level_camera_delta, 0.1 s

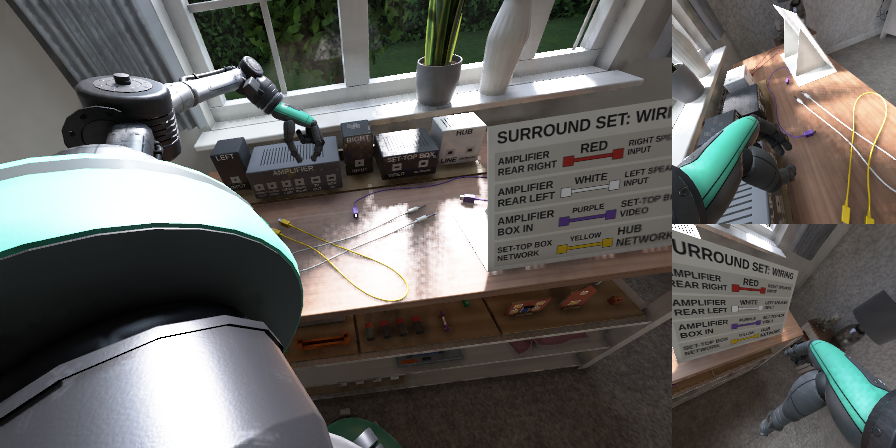R 394 262 179, 0 100 0, 78 0 62, 96, tips 15 -12 123, 21 106 124, 4 106 125, -13 107 122, -28 104 102. L -117 350 607, 1 95 -31, -98 -5 -18, 21, tips 15 -29 124, 24 -65 125, 6 -65 125, -10 -41 66, -21 -39 59. Base. Head 52 40. Camera 519, -8 70 71, 99 11 0

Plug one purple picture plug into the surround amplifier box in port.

R500500500 L474506492498496501500t500500500m500501500l500500500 B500500500
